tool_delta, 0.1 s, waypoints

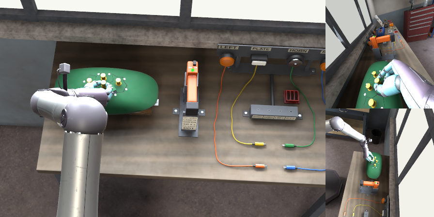R -169 1493 783, 16 66 73, 96 7 -28, 3, tips 15 33 125, 16 58 125, 7 44 73, -10 40 65, -21 39 58. Camera 1649, 1 90 43, 100 -1 0

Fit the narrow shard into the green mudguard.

R490500511497501503498t500501500i500499500m500500500r500500500l501500500
